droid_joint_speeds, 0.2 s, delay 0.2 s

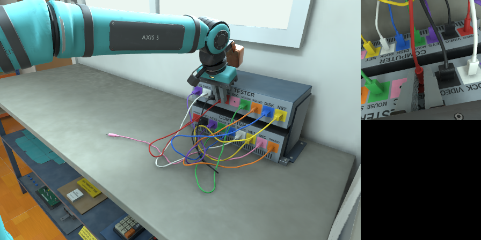R joints 12 0 96 6 60 -14, 736 -128 172, 42 0 -91, 0 100 0, 10. Base. Camera 99 -491 465, 68 57 -46, 65 -76 1

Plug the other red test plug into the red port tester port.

[0.00, 0.04, -0.04, 0.00, 0.00, 0.01, 1.00, 0.000, 0.000, 0.00]
